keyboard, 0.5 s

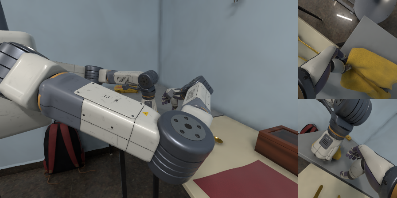R 90 260 675, -18 90 39, -38 -43 82, 58, tips 15 10 125, 21 83 126, 4 83 126, -12 84 121, -28 86 109. L -22 331 713, -5 71 70, -5 -70 71, 0, tips 15 -38 126, 22 -51 126, 3 -49 126, -13 -47 121, -27 -49 110. Camera 1142, 0 31 95, 100 0 0

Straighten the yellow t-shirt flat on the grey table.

R> a16 f14 w20 i5 q6 j3 z7 little 0 2 0 L> a1 r9 w1
